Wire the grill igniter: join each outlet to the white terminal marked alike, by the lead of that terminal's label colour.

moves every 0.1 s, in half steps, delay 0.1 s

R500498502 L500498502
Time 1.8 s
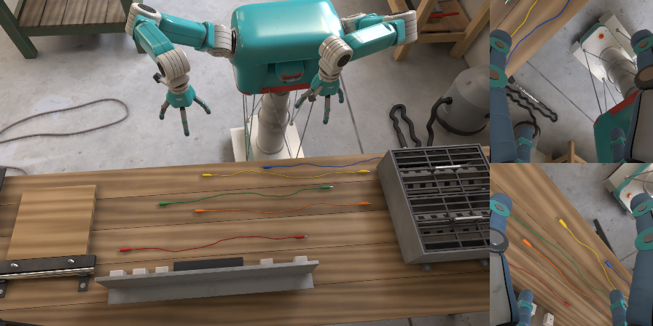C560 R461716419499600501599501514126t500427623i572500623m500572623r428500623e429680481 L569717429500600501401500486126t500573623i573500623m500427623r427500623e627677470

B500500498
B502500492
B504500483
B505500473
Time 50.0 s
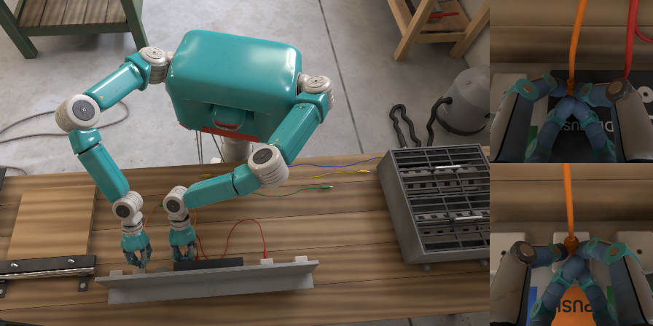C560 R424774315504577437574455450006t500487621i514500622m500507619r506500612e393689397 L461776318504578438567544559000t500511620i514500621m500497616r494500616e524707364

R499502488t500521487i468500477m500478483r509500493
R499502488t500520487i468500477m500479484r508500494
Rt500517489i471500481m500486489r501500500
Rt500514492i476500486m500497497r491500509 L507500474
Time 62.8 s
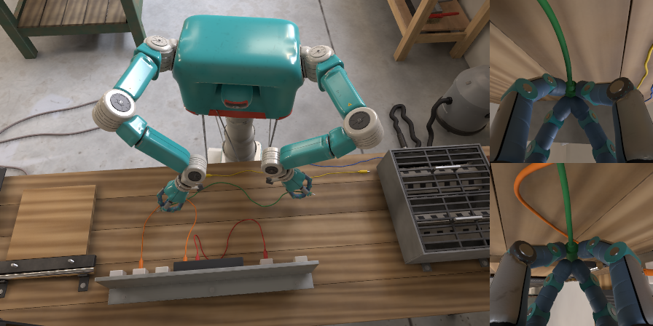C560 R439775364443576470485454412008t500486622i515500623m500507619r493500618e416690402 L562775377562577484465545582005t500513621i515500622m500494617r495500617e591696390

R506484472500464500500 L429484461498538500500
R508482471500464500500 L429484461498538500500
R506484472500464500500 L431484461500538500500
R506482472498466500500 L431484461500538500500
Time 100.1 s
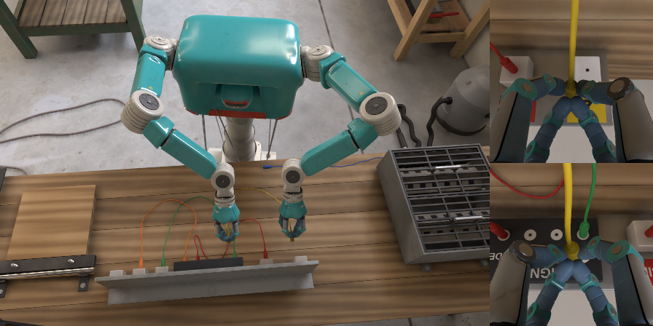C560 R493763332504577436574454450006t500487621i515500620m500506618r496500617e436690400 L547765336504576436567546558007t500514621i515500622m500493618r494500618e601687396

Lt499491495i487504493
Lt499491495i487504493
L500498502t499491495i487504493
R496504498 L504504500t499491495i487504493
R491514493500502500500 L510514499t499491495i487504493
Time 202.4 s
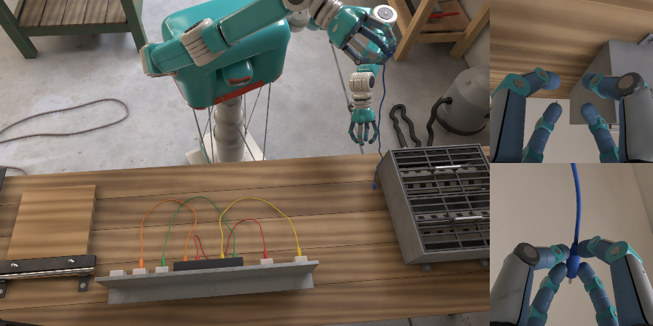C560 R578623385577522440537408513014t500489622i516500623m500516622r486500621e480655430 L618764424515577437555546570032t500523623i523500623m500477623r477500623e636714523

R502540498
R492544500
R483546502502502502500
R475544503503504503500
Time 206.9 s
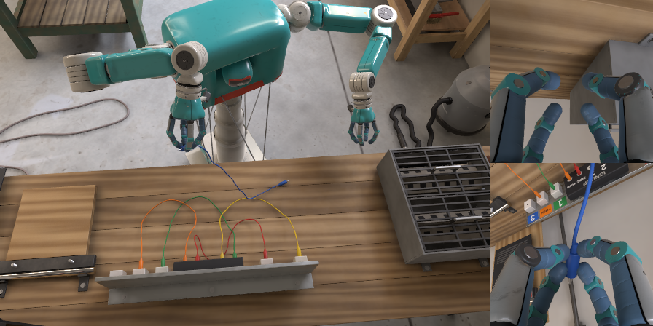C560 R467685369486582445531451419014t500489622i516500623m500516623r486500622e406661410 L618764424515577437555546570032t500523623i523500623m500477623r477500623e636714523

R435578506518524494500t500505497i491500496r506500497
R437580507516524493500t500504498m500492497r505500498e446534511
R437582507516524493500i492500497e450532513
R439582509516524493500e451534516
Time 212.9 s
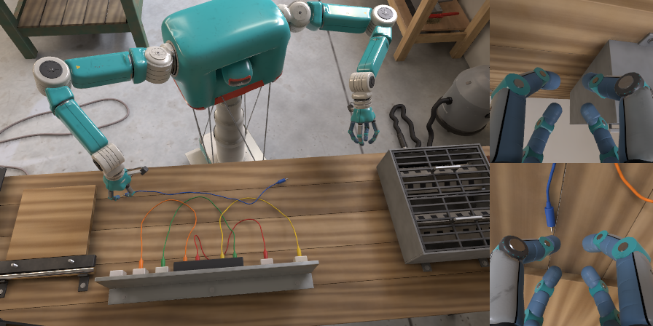C560 R404767376489599497453492412033t500477623i523500623m500524623r477500623e367689431 L618764424515577437555546569032t500523623i523500623m500477623r477500623e636714523

hold
hold
L498498510
L497498522
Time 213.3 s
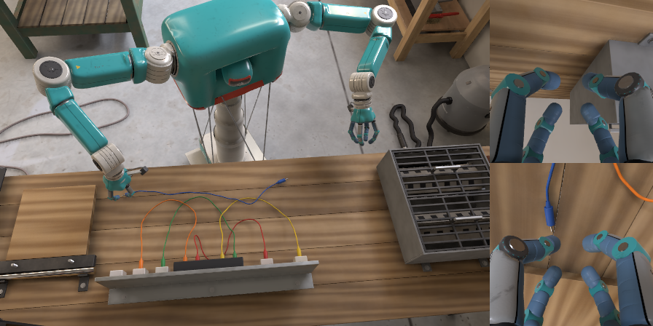C560 R404766376489599497453492412033t500477623i523500623m500524623r477500623e367689431 L618764424515577437555546569032t500523623i523500623m500477623r477500623e636714523

L499496534
L497496542
L498498536
L498498526
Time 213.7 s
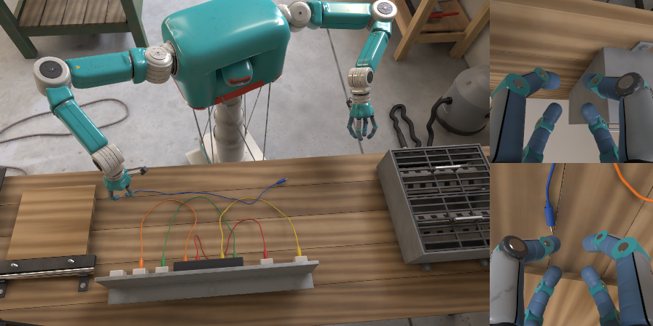C560 R404766376489599497452492412033t500477623i523500623m500524623r477500623e367689431 L617764430515577437555546570032t500523623i523500623m500477623r477500623e637712529

L499498514
hold
hold
hold
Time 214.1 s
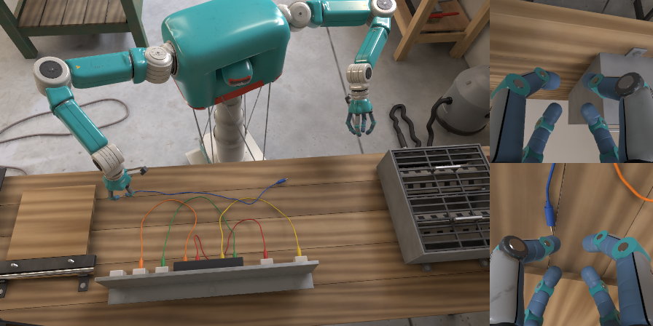C560 R404766376489599497452492412033t500477623i523500623m500524623r477500623e367689431 L617764434515577437555546570032t500523623i523500623m500477623r477500623e637711532

B502500496
B507500485
B514500467
R498498500 L499498496 B521499451
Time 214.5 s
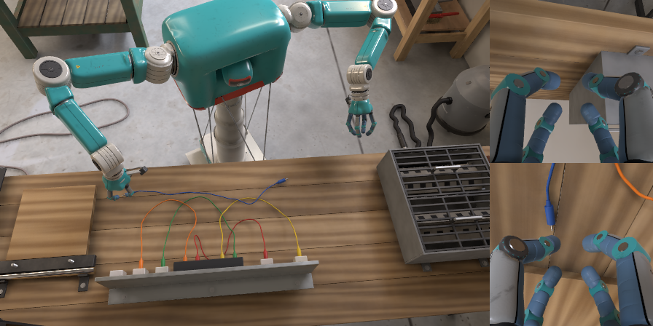C560 R402766376489599497451492413033t500477623i523500623m500524623r477500623e367689431 L617764431514576437556546569032t500523623i523500623m500477623r477500623e638711529

R498500500 B526498440
R498500500 B529497434
L500498500 B531495435
B530494443
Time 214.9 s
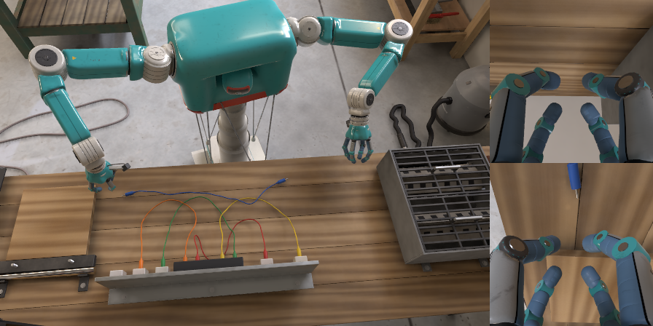C560 R385766385489599499437492423033t500477623i523500623m500524623r477500623e361689446 L606764400503576436568546558032t500523623i523500623m500477623r477500623e644711493

B526493456
B521491473
R502496502 B514489491
R502498498 L503498504 B506488507
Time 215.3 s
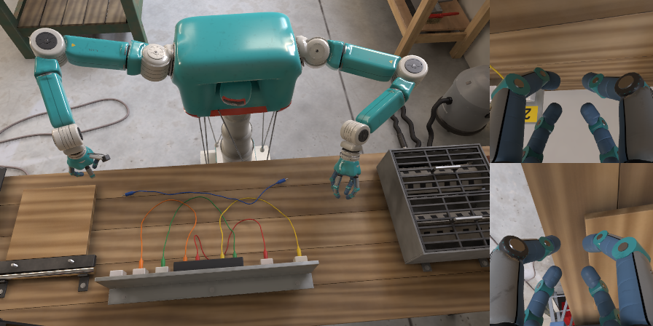C560 R370766397489599501423492437033t500477623i523500623m500524623r477500623e358689462 L589764369490577436578546543032t500523623i523500623m500477623r477500623e645711452

hold
R501494506498500502500
hold
R500498500500500500500
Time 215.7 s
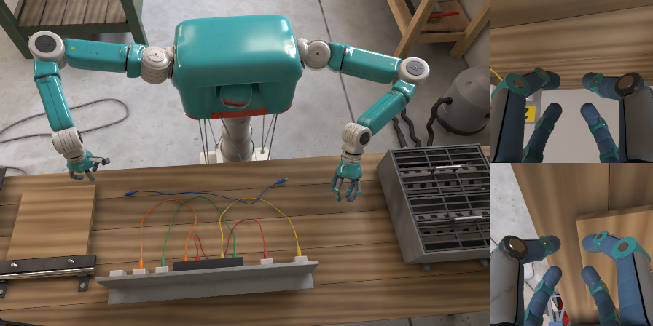C560 R371766393488599501424492436033t500477623i523500623m500524623r477500623e358689458 L591764369491577436577546544032t500523623i523500623m500477623r477500623e645711453

R500498500
hold
hold
hold
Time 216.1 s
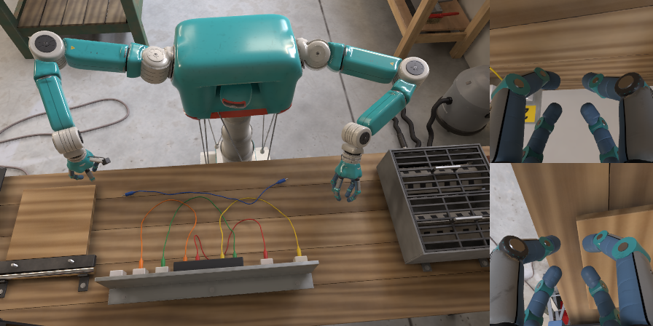C560 R371766393488599501424492436033t500477623i523500623m500524623r477500623e358689458 L591764369491577436577546544032t500523623i523500623m500477623r477500623e645711453

hold
R504498499500498502500 L496498503500496500500 B500500500
R506498499 L491498506500490500500
R508500499501498504500 L483500509500482500500
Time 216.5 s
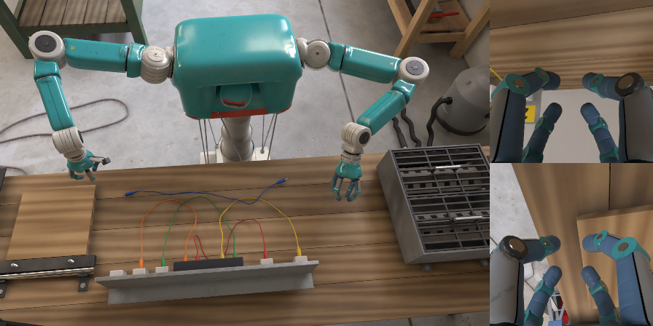C560 R371766393487599501424491435033t500477623i523500623m500524623r477500623e358689458 L591764369492577436577546545032t500523623i523500623m500477623r477500623e645711453

R508500501501496504500 L478502512500476500500
R514500500499494506500 L472502513500470500500
R518500497499492508500 L470502515500464500500
R519502495499492508500 L468502515500462502500
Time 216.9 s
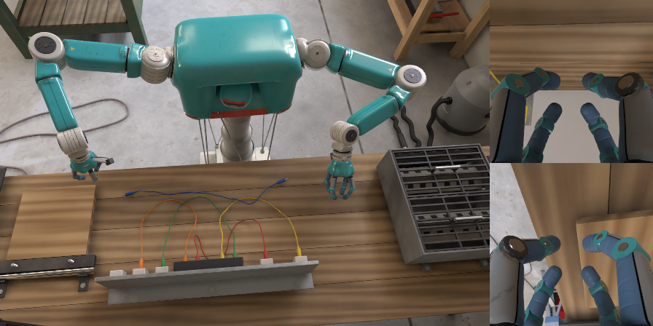C560 R373767393484599501426489433033t500477623i523500623m500524623r477500623e358689456 L586765371503577436568545558032t500523623i523500623m500477623r477500623e643716447

R520502497502492510500 L466502516500462502500
R524502496502492510500 L466502516500464500500
R526504496500490512500 L466504516500464500500
R528504496500490512500 L468504517500462500500e450520441
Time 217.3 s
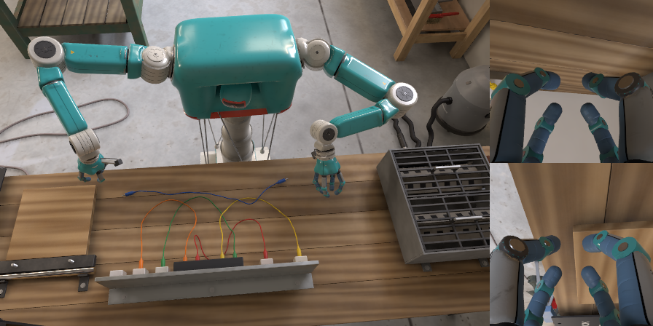C560 R378767392477597500432484429033t500477623i523500623m500524623r477500623e359689452 L580766374520577439549546574032t500523623i523500623m500477623r477500623e635723435

R528502496500490512500 L468504517500462500500e448506441
R528502496498488512500 L466504516500464500500e444498442
R528504496498488512500 L466504516500464500500e443498446
R528504496498490512500 L468502515500462502500e439494451
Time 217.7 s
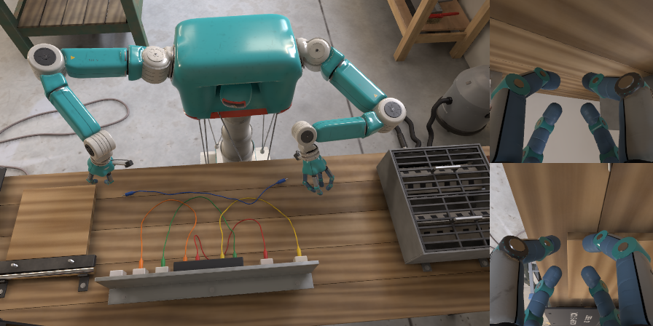C560 R383769390468595497440477424033t500477623i523500623m500524623r477500623e360690445 L573767378537577447527546585032t500523623i523500623m500477623r477500623e624726422

R528504496498490512500 L466502516500464502500e442474453
R528504496498490512500 L466502516500464500500e442452453
R528504496498488512500 L466502516500464500500e438448457
R528502496498488512500 L468504515500462502500e440458465
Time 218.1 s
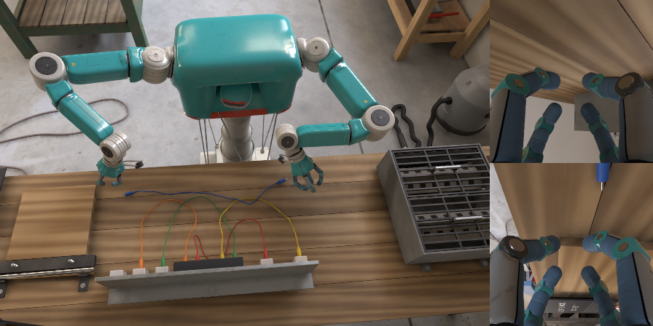C560 R389770389459591493448470420033t500477623i523500623m500524623r477500623e362691437 L566768381550576459503546589032t500523623i523500623m500477623r477500623e611720411

R528502498498490512500 L468504515500462502500e443466471
R528504498498490511500 L468502515500464500500e446480476
R526504496498490511500 L468502515500464500500e446486480
R526504496496490513500 L468504515502464502500e449492484
